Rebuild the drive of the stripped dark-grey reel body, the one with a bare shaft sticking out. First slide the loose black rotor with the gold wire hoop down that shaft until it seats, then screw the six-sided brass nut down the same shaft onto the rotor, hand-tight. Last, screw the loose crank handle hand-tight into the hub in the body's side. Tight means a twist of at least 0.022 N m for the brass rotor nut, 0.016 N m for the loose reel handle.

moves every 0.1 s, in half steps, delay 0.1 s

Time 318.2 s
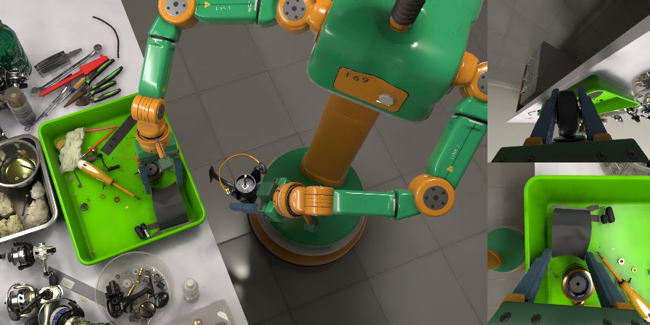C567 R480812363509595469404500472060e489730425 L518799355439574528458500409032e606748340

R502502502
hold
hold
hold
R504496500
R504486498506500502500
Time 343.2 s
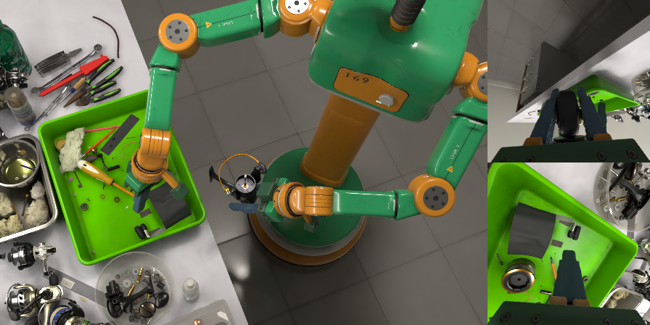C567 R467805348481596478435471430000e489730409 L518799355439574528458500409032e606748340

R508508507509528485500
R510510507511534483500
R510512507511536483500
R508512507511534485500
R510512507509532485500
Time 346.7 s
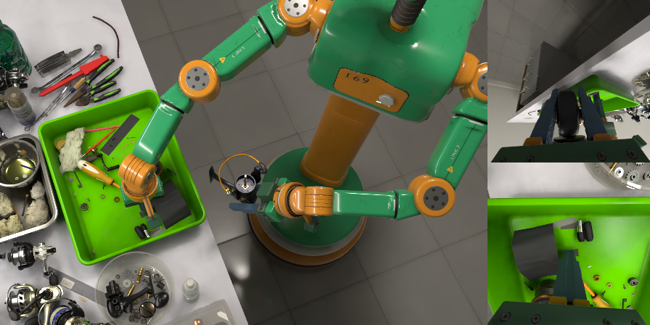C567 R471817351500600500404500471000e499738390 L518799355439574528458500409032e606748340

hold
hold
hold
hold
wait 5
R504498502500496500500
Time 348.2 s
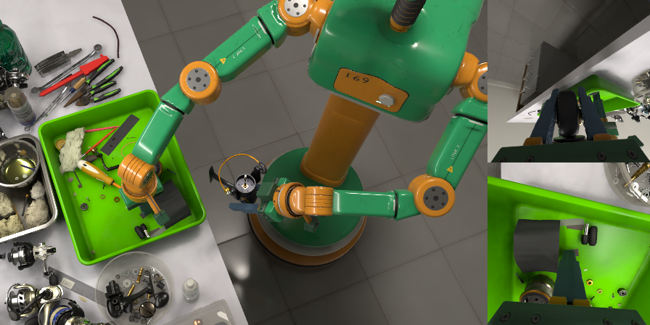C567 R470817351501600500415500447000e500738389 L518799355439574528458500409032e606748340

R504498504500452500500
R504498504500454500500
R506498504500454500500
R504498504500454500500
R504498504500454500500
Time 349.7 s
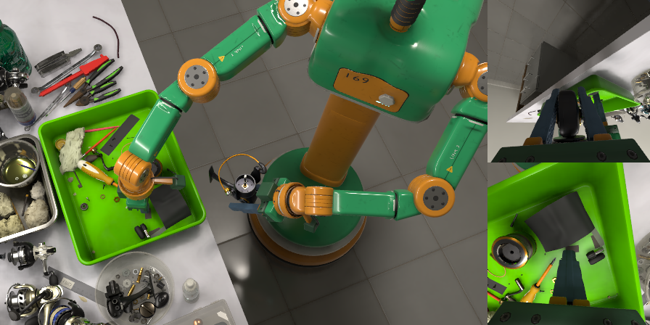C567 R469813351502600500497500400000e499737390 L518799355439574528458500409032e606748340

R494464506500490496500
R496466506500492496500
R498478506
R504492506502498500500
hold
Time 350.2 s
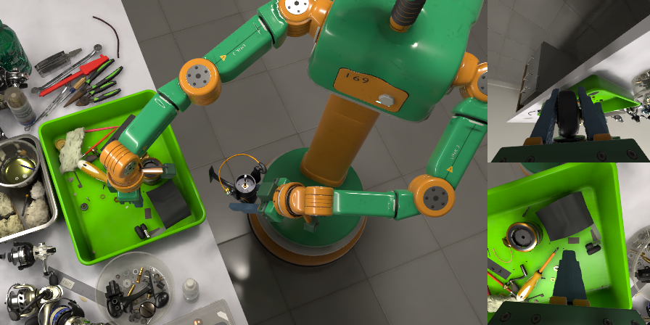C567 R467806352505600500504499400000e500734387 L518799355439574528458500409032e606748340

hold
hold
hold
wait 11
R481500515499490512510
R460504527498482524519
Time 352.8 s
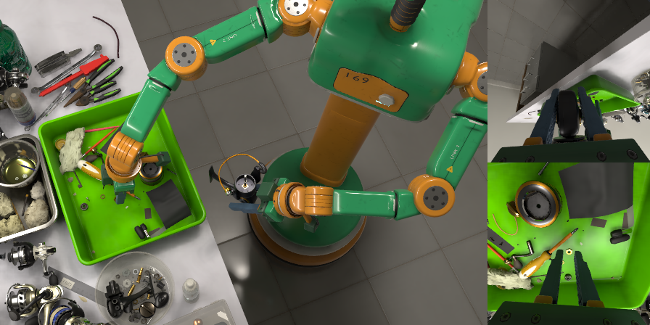C567 R455811358483599497521500402019e493734399 L518799355439574528458500409032e606748340

hold
hold
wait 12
R504500502
R502504502
R500506502
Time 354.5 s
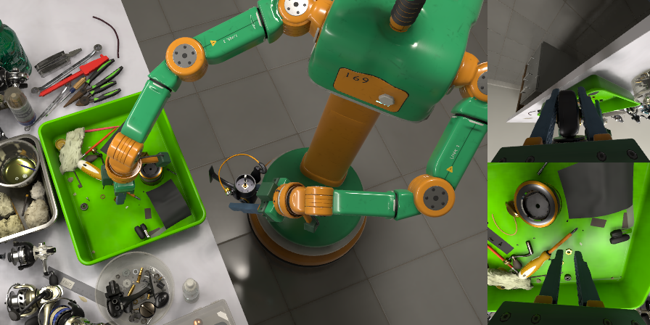C567 R455812358483599497521500402019e493735399 L518799355439574528458500409032e606748340

R500506500498500502500
R500508500
R500508502
R500506502500502502500
R500506502
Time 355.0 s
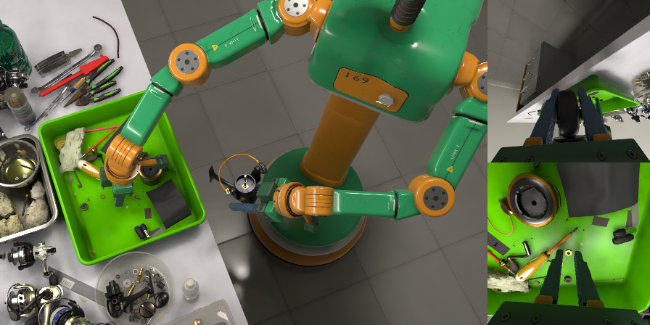C567 R454814357483598496521500402019e495736397 L518799355439574528458500409032e606748340

R500506502
R502504502
R504502502
R504502502
hold
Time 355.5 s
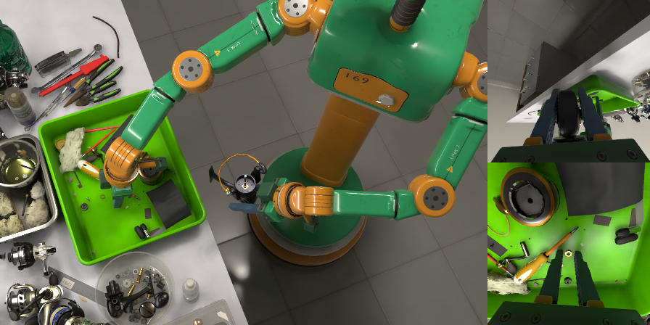C567 R453816357482598496520500402019e496738395 L518799355439574528458500409032e606748340

R506500504
R506502504
R504502504
R504498504
hold
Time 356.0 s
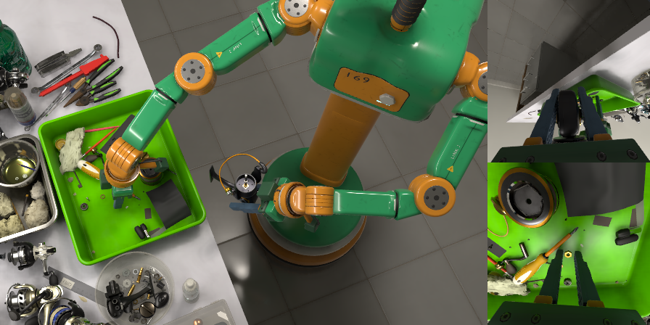C567 R453817357482598496520500402019e497739394 L519799355439574528458500409032e606748340

hold
hold
hold
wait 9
R504496504
R504496504500500500481
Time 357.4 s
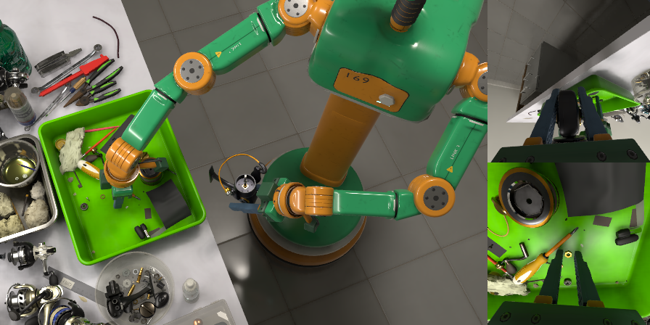C567 R453817357482598496520500402019e497738394 L518799355439574528458500409032e606748340

R504496504
hold
hold
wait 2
R506496504
R508484503
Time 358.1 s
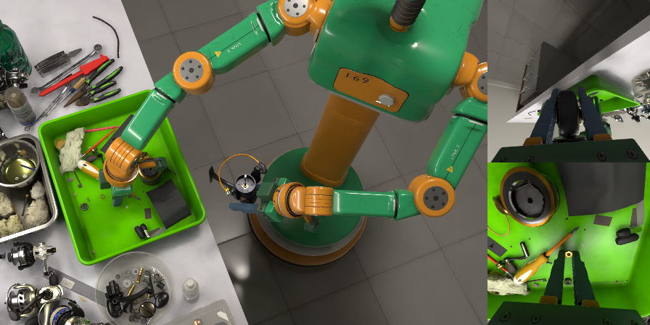C567 R453817357482598496520500402012e497738394 L518799355439574528458500409032e606748340

R510468503
R512454505
R514448507
R510464505500500500500
R506486504
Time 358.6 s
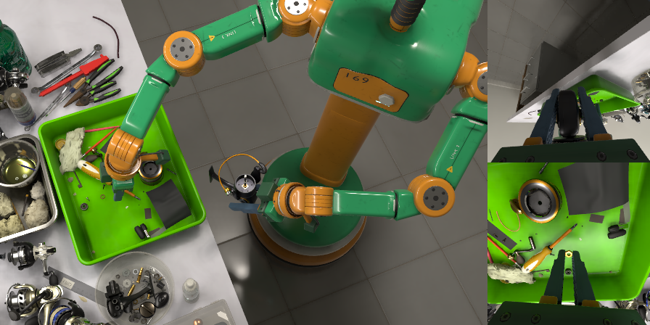C567 R455807358482598496520500402012e492733401 L518799355439574529458500409032e606748340

hold
hold
hold
hold
hold
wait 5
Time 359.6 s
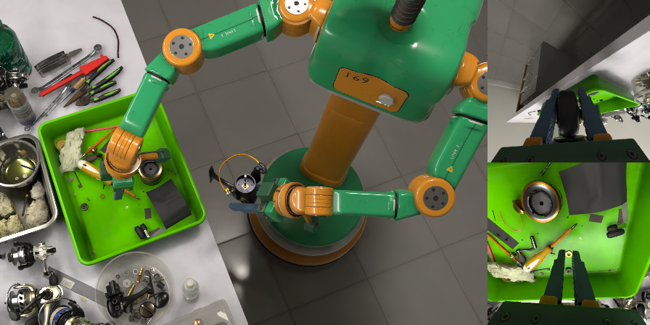C567 R455807358482598496520500402012e492732402 L518799355439574528458500409032e606748340

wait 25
R510456501500496500500
R518416501500490500500
R536404502498478500500
R552412499500466500500
R564418498500456500500
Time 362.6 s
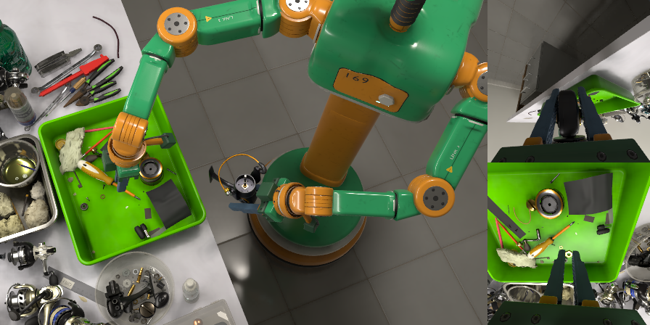C567 R459791357481598493531499405012e489726408 L518799355439574529458500409032e606748340

R572420495500450498500
R578424495500446498500
R582430495502442498500
R588436494502438496500
R594440494500436496500
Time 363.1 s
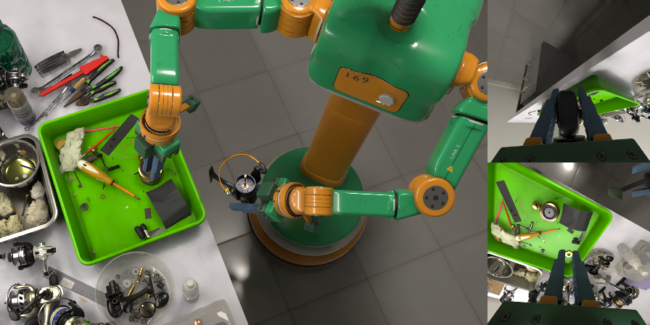C567 R481770356487598484576499435012e488719416 L518799355439574529458500409032e606748340

R596448494500432496500
R598456494500430496500
R598468496500432496500
R596480496500434496500
R590492496500438496500
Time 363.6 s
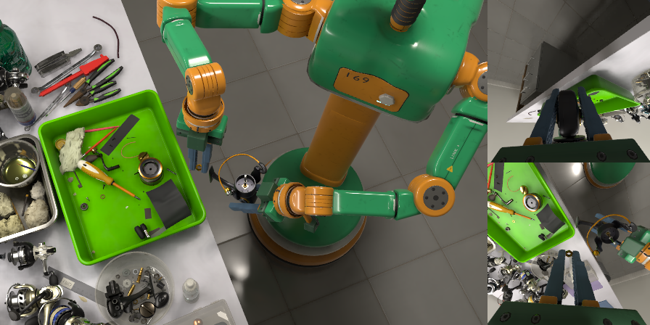C567 R502760355498598479598498483012e488716414 L518799355439574528458500409032e606748340

R586498496500440496500e503492480
R580504499500444496500
R572508499500450496500
R548506501500468496500
hold
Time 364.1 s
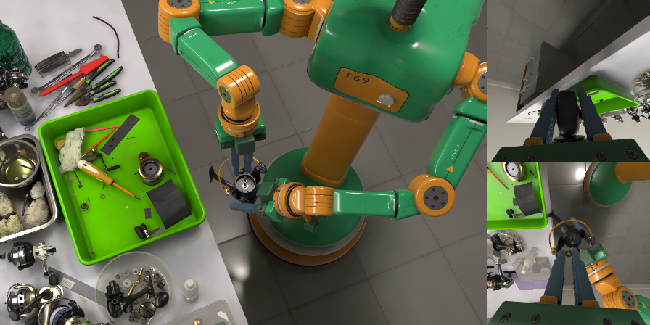C567 R522760354510598481595496531012e489715408 L518799355439574528458500409032e606748340

R506500502
hold
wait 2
R502500500
R502500500
hold
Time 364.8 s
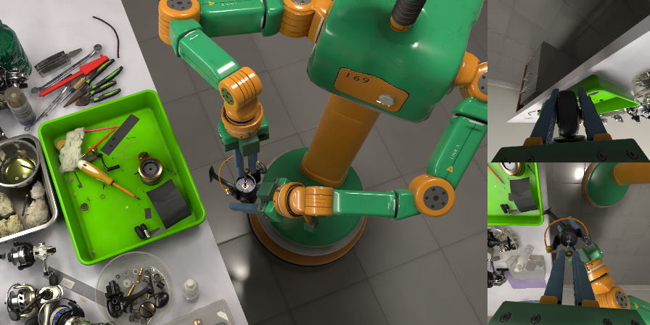C567 R523761354512597481594495533012e490715407 L518799355439574528458500409032e606748340

R504500500
hold
hold
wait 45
R502506502
R502512502498500500500
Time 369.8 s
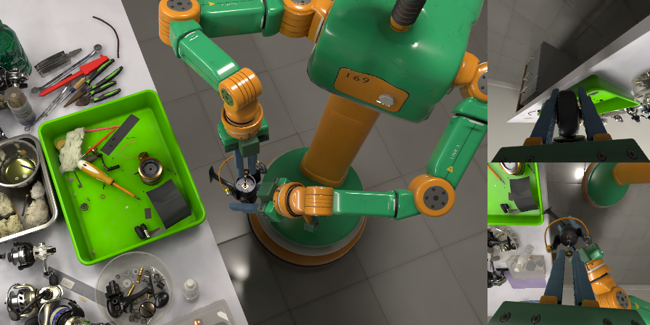C567 R523761354512597481594495533012e490715407 L518799355439574528458500409032e606748340

R502516502
R504516500
R504516500
R504518502
R504518502
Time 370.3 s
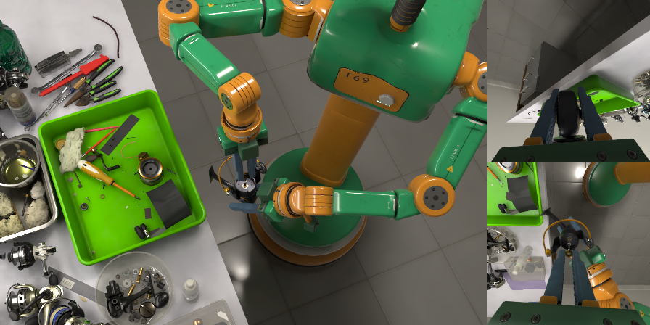C567 R523765353512597480594495533012e489717407 L518799355439574528458500409032e606748340

R504518502
R504518502
R502516500
R504510500
R504504502
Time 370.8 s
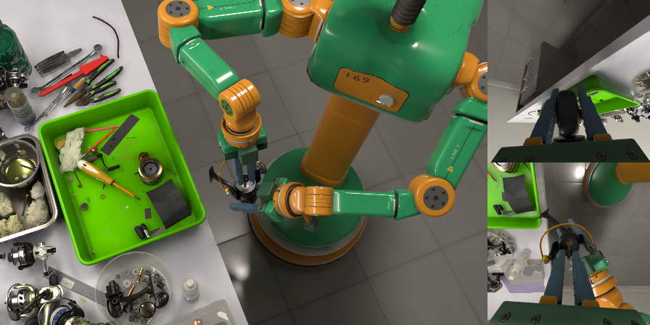C567 R523770353512597480594495533012e489719408 L518799355439574528458500409032e606748340

hold
hold
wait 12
R502500500
R502502500
R504504502
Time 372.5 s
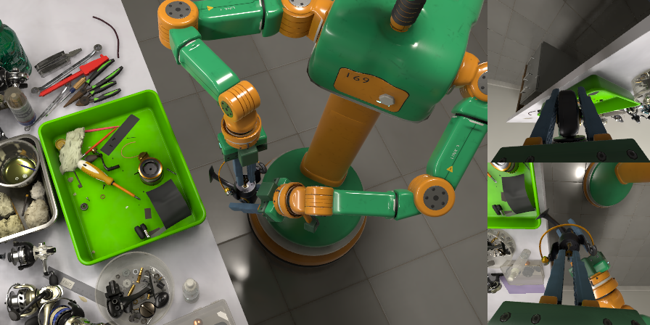C567 R523771353512597480594495533012e489719408 L518799355439574528458500409032e606748340

R504506502
R502506502
R502506502
R504508502
R502498502 L502498502
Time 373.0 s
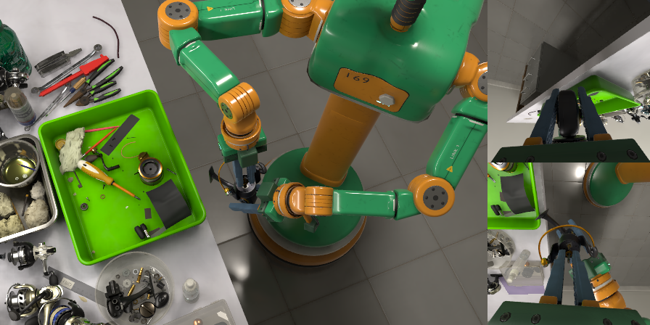C567 R523772353512597480594495533012e489720408 L518799355439574528458500409032e606748340

hold
hold
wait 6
R504500500
hold
hold
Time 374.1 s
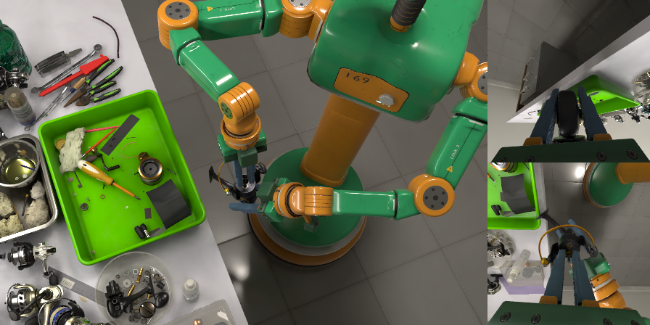C567 R523772353512597480594495533012e489720408 L518799355439574528458500409032e606748340

R502500502
R502502502
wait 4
R504500502
hold
R504502500
R502500500
R500500500
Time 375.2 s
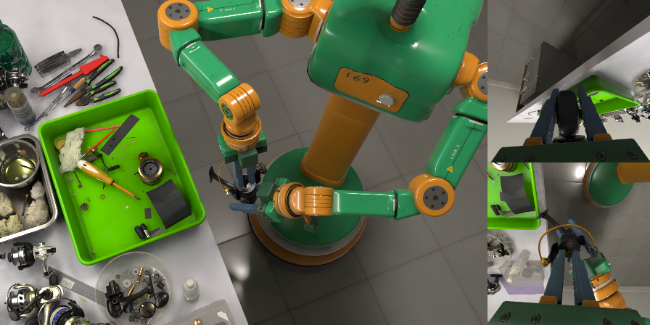C567 R523772353512597480594495533012e489720407 L518799355439574529458500409032e606748340

R502500502
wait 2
R504502502
hold
R502500502
R500500504
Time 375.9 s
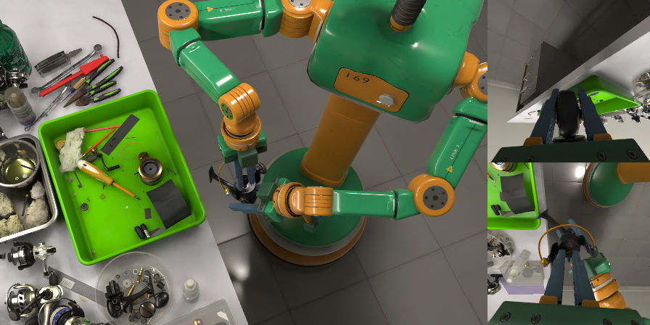C567 R523772353512597480594495533012e489720408 L518799355439574528458500409032e606748340

hold
R504502504
R508502503
R508500501502500500500
R504498500
